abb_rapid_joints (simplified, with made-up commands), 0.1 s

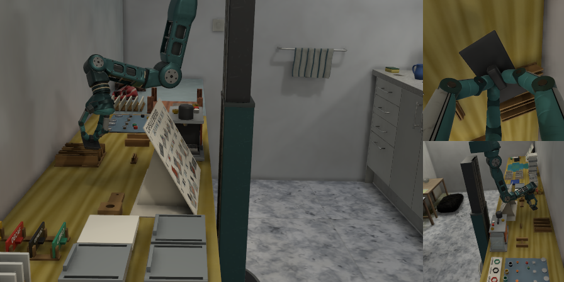R joints -24 5 101 31 -109 73, 382 172 134, 23 -4 -97, 72 -67 20, 8, tips 0 -8 149, 19 11 152, -6 3 151. Torso joints 836. Base. Camera 46 1908 620, -4 -96 -27, -100 3 3
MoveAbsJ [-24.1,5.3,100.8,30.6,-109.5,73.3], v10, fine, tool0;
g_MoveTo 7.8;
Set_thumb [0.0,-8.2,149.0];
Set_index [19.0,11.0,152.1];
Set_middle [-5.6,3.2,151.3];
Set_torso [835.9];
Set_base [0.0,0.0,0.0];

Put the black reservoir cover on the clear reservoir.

MoveAbsJ [-18.1,-0.9,105.8,23.7,-112.1,55.7], v400, fine, tool0;
g_MoveTo 0.0;
Set_thumb [0.0,-2.2,145.4];
Set_index [1.2,0.7,143.0];
Set_middle [8.8,-5.4,141.4];
